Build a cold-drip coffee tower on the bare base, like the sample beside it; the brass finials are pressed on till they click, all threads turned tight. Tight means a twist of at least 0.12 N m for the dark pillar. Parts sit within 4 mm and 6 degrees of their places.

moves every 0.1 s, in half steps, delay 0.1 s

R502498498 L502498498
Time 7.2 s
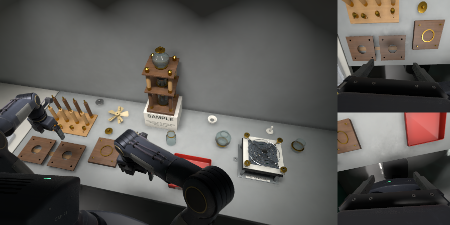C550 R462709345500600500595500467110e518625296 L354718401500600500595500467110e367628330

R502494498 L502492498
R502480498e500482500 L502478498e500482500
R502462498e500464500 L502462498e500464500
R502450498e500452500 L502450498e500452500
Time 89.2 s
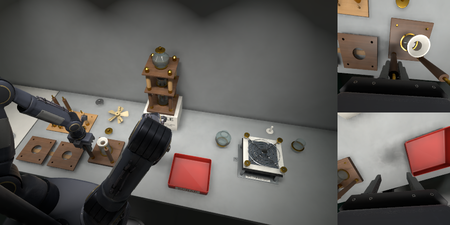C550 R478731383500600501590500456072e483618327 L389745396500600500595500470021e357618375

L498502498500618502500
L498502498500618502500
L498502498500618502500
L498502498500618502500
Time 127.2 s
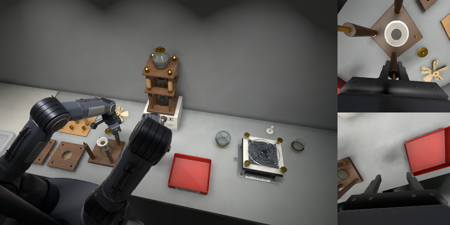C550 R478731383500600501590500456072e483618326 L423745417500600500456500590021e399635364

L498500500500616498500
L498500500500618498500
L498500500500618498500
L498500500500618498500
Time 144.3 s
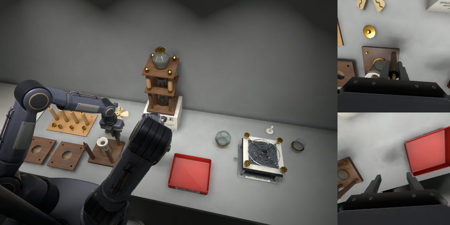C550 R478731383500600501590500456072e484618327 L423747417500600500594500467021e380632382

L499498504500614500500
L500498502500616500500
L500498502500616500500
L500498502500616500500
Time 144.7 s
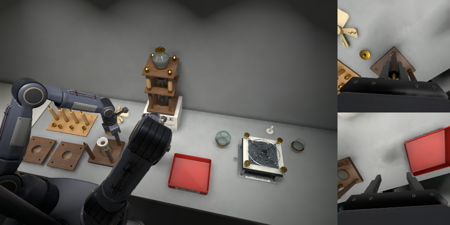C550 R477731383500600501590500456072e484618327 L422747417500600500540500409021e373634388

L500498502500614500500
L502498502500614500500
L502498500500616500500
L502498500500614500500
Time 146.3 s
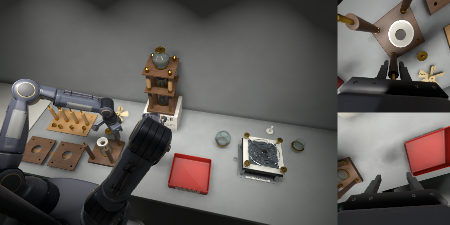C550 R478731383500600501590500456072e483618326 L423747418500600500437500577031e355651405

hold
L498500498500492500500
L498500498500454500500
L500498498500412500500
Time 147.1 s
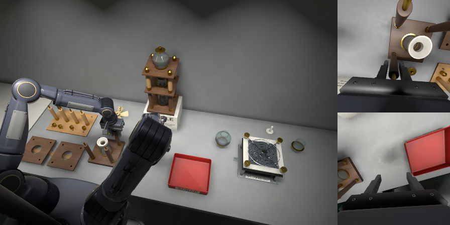C550 R478731383500600501590500456072e483618326 L423747418500600499400500506030e358646402

L498498498500386500500
L498498498500386500500
L500498500500384500500
L500498498500384500500
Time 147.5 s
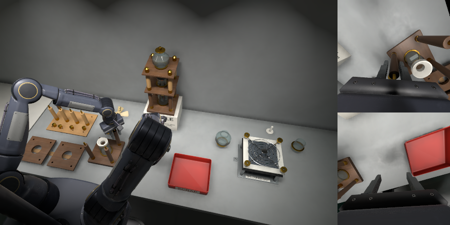C550 R478731383500600501590500456072e483618326 L423747418500600500427500431030e363641398

L498498498500386500500
L498498498500386500500
L498500498500386500500
L498498498500386500500
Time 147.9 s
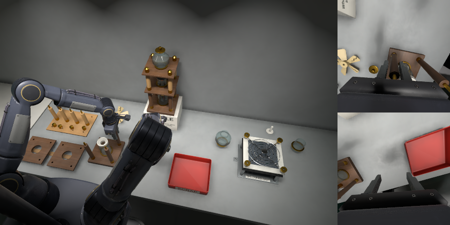C550 R478731383500600501590500456072e483618326 L423747418500600500500500400030e368637392

L498498498500386500500
L500498498500386500500
L500500498500384500500
L498498498500386500500e526494478
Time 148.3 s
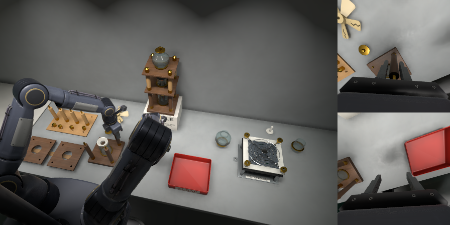C550 R478731383500600501590500456072e483618326 L423747418500600500573500432030e375634387

L498498498500386500500
L498498498500386500500
L498500498500386500500
L498500498500386500500
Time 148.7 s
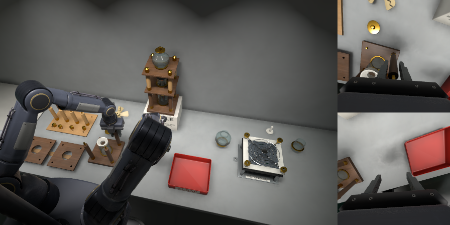C550 R478731383500600501590500456072e483618326 L423747418500600500600500506030e381632381

L498500498500384500500
L498498498500386500500
L498498498500386500500
L498498498500386500500
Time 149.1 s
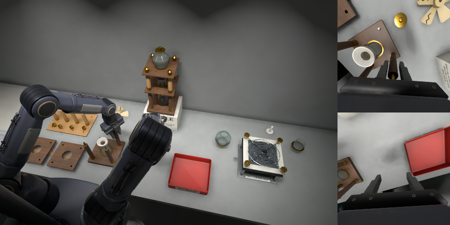C550 R478731383500600501590500456072e483618326 L423747418500600500563500578030e388632375

L498498498500386500500
L498498498500388500500
L498500498500386500500
L498500498500384500500
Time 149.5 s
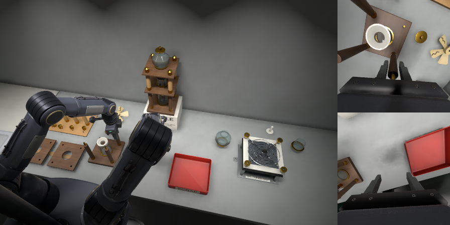C550 R478731383500600501590500456072e483618326 L423747418500600499487501599030e395634368

L498498498500384500500
L498498498502396500500
L498498498500430500500
hold
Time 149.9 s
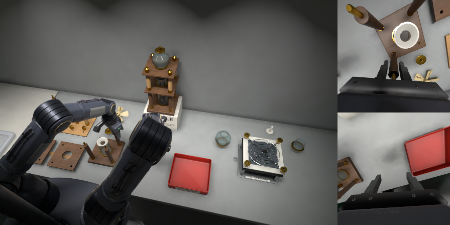C550 R478731383500600501590500456072e483618326 L423747418500600500421500562030e402637362

L498498500500496500500
L498500498500500500470
hold
hold
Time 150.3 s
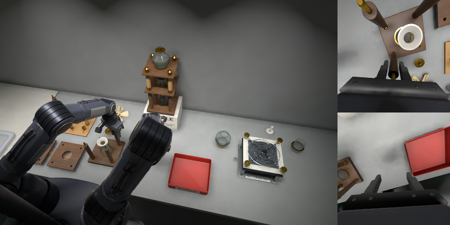C550 R478731383500600501590500456072e483618326 L423747418500600499418501557029e403638361

hold
hold
hold
L498498498500544500500
L498498498500588500500
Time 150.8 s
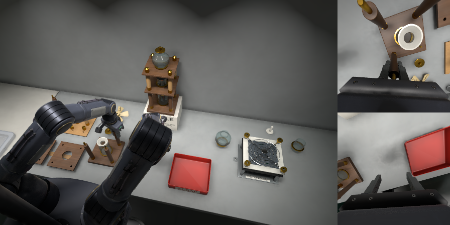C550 R478731383500600501590500456072e483618326 L423747418500600500419500559021e403638361

L496498499500612500500
L496498499500612500500
L496498499500612500500
L496498499500612498500
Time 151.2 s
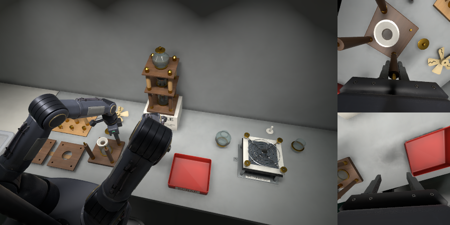C550 R478731383500600501590501456072e483618326 L423747417500600500483500599021e397635366

L496498501500612498500
L496498501500610500500
L496498501500612500500
L497498503500610498500
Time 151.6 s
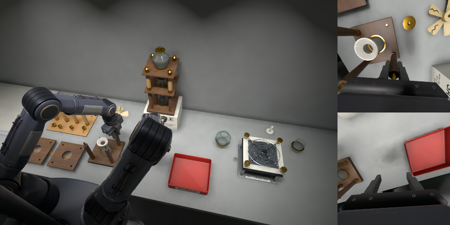C550 R478731383500600501590501456072e483618326 L423747417500600500559500581021e391633372

L497498503500612500500
L497498503500610500500
L497498503500610500500
L499498504500610500500
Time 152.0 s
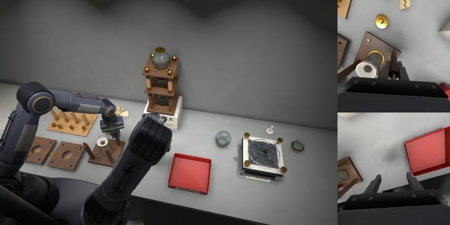C550 R478731383500600501590500456072e483618327 L423747417500600500599500515021e384632379

L499500504500612500500
L499500504500610500500
L499500504500612500500
L501500504500610500500
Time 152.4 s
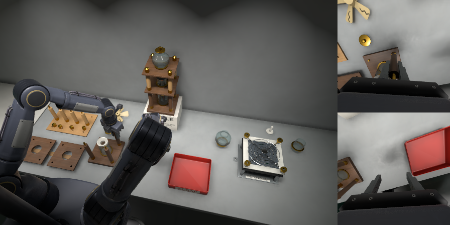C550 R477731383500600501590500456072e483618327 L423747417500600500580500440021e377633385

L501500504500610500500
L500500502500612500500
L502500502500612500500
L502500502500610500500
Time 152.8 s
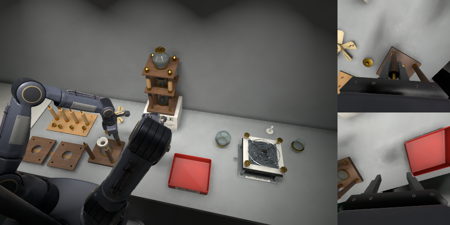C550 R477731383500600501590500456072e484618327 L422747417500600500513500401021e371636391

L502500502500610500500
L502500500500612500500
L502500500500610500500
L502500500500614500500
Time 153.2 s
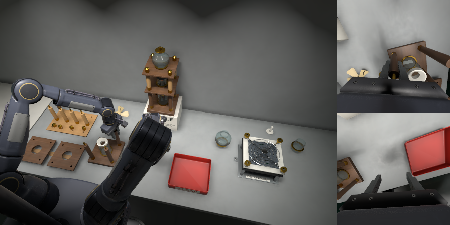C550 R477731383500600501590500456072e483618327 L422747418500600500439500421021e365639396

L502500498500610500500
L502500498500610500500
L500500498500612500500
L500500498500612500500
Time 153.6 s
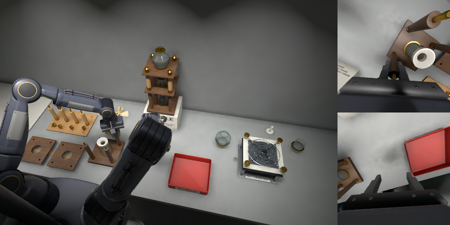C550 R478731383500600501590500456072e483618326 L423747418500600500401500487022e361644400

L500500498500602500500
L499500496500592500500
L497500497498574500500
L497500497498558500500
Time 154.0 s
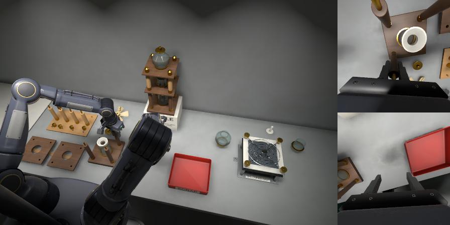C550 R478731383500600501590500456072e483618326 L423747418500600500415500552022e357648403

L498500498500542500500
L498500498500530498500
L498500498500522500500
L498500498500516500500
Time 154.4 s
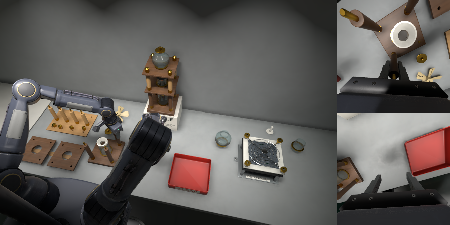C550 R478731383500600501590500456072e483618326 L423747418500600500432500573022e356650405

hold
hold
L498500498500502500500
hold
hold
L498500498500502500513
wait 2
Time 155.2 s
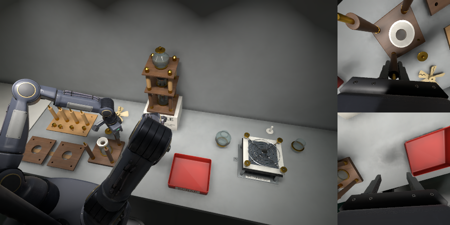C550 R478731383500600501590500456072e483618326 L423747418500600500436500577021e356650405

hold
hold
L498498498
hold
hold
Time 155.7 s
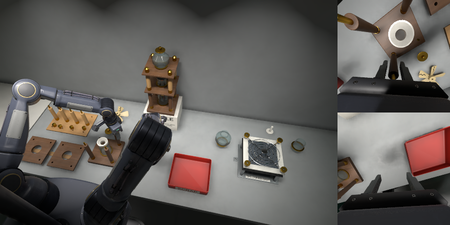C550 R478731383500600501590500456072e483618326 L423747418500600500437500577034e356650405

hold
L500478498e492496500
L500454498
L498422498
L498402498
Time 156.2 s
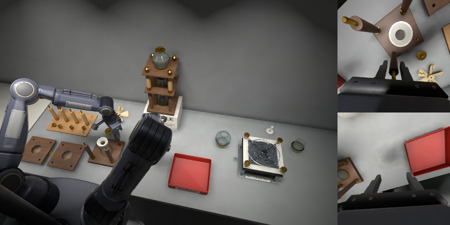C550 R478731383500600501590500456072e483618326 L423743418500600500437500577034e354649405

L496388499500498500500
L490398502500490500500
L464444522500462500500
L433498540500434500503
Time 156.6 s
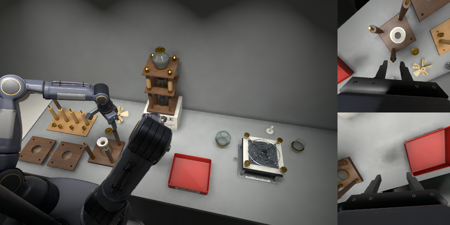C550 R478731383500600501590500456072e483618326 L422722418500600500435500576034e350639399

L410526555500412500500
L406524556500406500500
L402516559500402500500
L404508558500402500500
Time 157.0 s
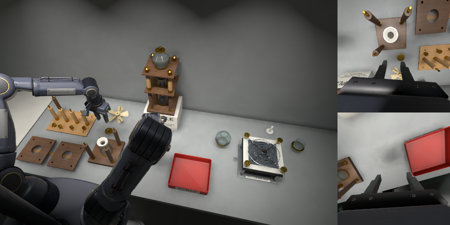C550 R477731383500600501590500456072e484618327 L406724428500600500404500529037e341636397

L403502561500400500500
L406502558500402500500
L404502558500402500500
L403502561500400502500
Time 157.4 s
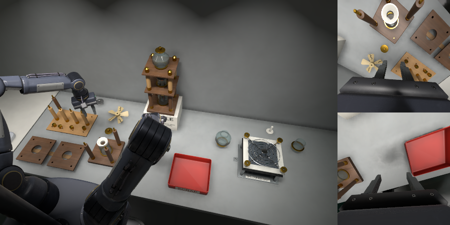C550 R477731383500600501590500456072e483618326 L387725440501600499408500461037e333633394

L404502558500402502500e475506499
L402502559500400500503
L402502559500400500500
L402502559500400502500
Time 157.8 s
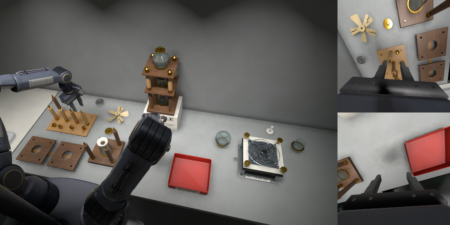C550 R477731383500600501590500456072e483618326 L367726452501600500456500410037e327634393

L405502560500400502500
L406502558502402500500
L406502558502402500500
L404502558500402500500
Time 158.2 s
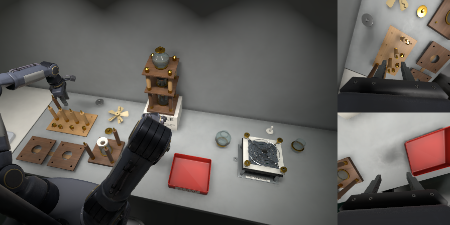C550 R477731383500600501590500456072e483618326 L347727465500600500526500403040e325638396

L412502555500408500500
L413502552500410500500
L430502542500426502500
L444500533500442502500
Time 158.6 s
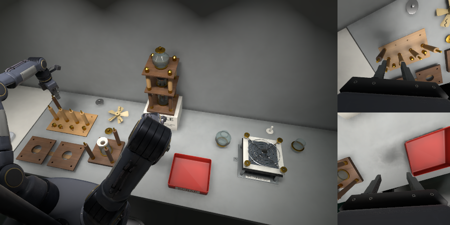C550 R477731383500600501590500456072e483618326 L328727476501600500581499441040e324646401

L462500523500460500500
L478500513502476500500
L491500504
hold
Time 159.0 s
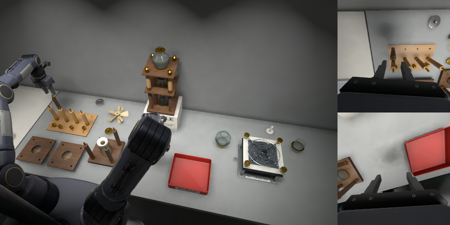C550 R477731383500600501590500456072e483618326 L319728482501600500595499470040e323653405

L500496498500500500500
hold
L500498498
hold
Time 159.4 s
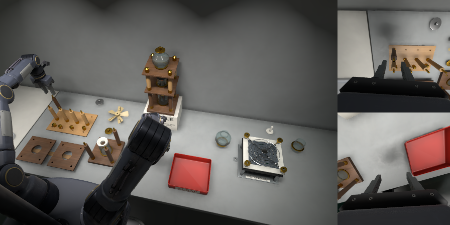C550 R477731383500600501590500456072e483618326 L319728482501600500596499471040e323654405

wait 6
L502498498
hold
hold
hold
L502514498500500502500
L503532497
L503558497
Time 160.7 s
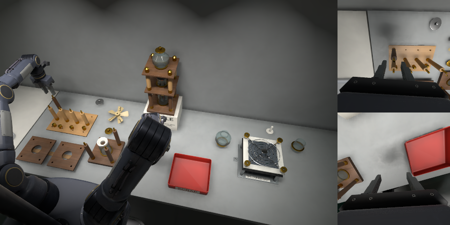C550 R477731383500600501590500456072e483618326 L319729482500600500596500471040e323654405

L500576498
L500578498
L500564498
L502542498
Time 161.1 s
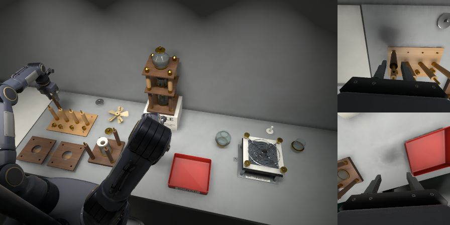C550 R477731383500600501590500456072e483618326 L319743482500600500596500471040e323660408

L502526498
L500510498
hold
hold
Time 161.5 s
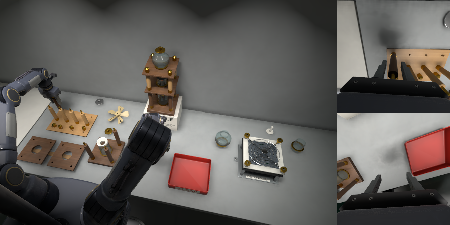C550 R477731383500600501590500456072e483618326 L319750482500600500596500471040e323663409

L502498498500500500460
hold
hold
hold
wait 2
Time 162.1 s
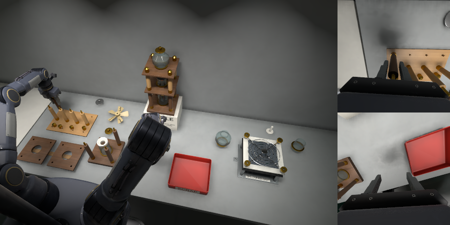C550 R477731383500600501590500456072e483618326 L319750482500600500596500471024e323663409

hold
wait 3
L500478498
L499456496
L501424496
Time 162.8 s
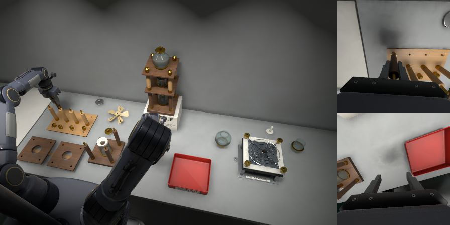C550 R477731383500600501590500456072e483618326 L319747483500600500596500471021e323663409

L507404492500494500500
L524396480500474500500
L541406464500452500500
L554412455500438500500
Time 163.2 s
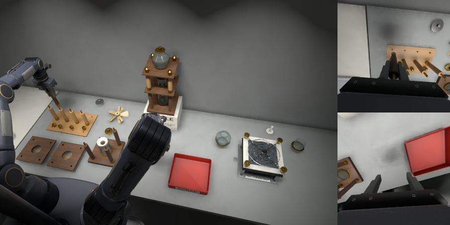C550 R477731383500600501590500456072e483618326 L323729480500600500599500483021e324652405

L559422452500432500500
L569436444500422500500
L576454438500412500500
L581472433500404498500
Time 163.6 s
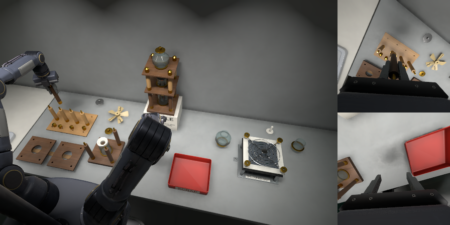C550 R477731383500600501590500456072e483618326 L336715470499600501594500534021e330636395

L581490433500404498500e534456460
L585498430500400500500
L581500433500402500500
L583506432500402500500
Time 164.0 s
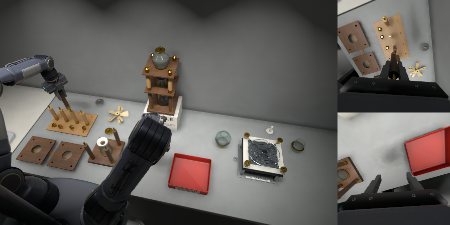C550 R477731383500600501590500456072e483618326 L353713456499600500551500586021e338625386

L581514433500404498500
L581528433500402500500
L578536436500406500500
L578542436500408500500
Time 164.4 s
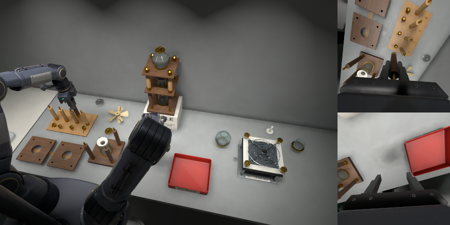C550 R477731383500600501590500456072e483618326 L370717443499600500484500599021e348619379

L576544436502408500500
L572544439500412500500
L569542442500416500500e586508471
L559534452500428500500e592512463
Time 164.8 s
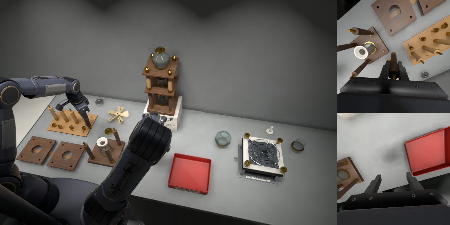C550 R477731383500600501590500456072e483618326 L386726431499600500429500570021e362619374

L545524461502444500500e585514460
L529516473502462500500e561514470
L517510484500478500500e537510482
L507504492500490498500e517508494
